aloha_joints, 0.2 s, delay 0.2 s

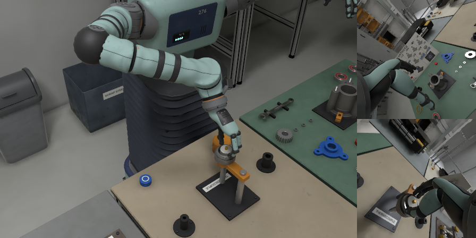R joints 108 67 -98 113 -137 71 -118, 552 -170 169, 1 -1 -100, 100 0 1, 35, tips 12 16 104, 18 63 105, 3 64 105. L joints -8 95 58 121 132 -110 70, 372 389 351, 0 0 -100, -100 0 0, 81, tips 13 10 103, 18 -89 104, 3 -90 105. Torso joints 211. Base. Camera 1123 -684 925, -64 40 -66, 53 85 1
[-0.147, 1.665, 1.019, 2.117, 2.302, -1.923, 1.219, 1.00, 0.013, 0.010, 0.103, 0.018, -0.089, 0.104, 0.003, -0.090, 0.105, 1.883, 1.165, -1.706, 1.975, -2.396, 1.238, -2.062, 0.43, 0.012, 0.016, 0.104, 0.018, 0.063, 0.105, 0.003, 0.064, 0.105, 0.211, 0.000, 0.000, 0.000]

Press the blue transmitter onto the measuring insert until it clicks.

[-0.147, 1.664, 1.021, 2.118, 2.303, -1.924, 1.221, 1.00, 0.013, 0.010, 0.103, 0.018, -0.089, 0.104, 0.003, -0.090, 0.105, 1.924, 1.219, -1.696, 2.006, -2.349, 1.258, -2.109, 0.61, 0.012, 0.008, 0.104, 0.018, 0.070, 0.105, 0.003, 0.070, 0.105, 0.211, 0.000, 0.000, 0.000]
